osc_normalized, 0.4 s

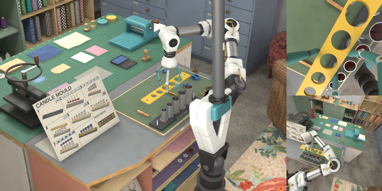R 417 -167 1003, 1 1 -100, -100 -2 -1, 68, tips 0 -44 199, 32 21 199, -33 21 199. Base. Camera -770 1438 2275, 54 -64 -55, -76 -65 1

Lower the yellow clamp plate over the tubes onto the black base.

[-0.313, -0.005, 0.107, -0.005, 0.004, -0.001, 0.39, 0.000, 0.000, 0.000, 0.000, 0.000, 0.000, 0.000, 0.000, 0.000, 0.000, 0.000, 0.000]
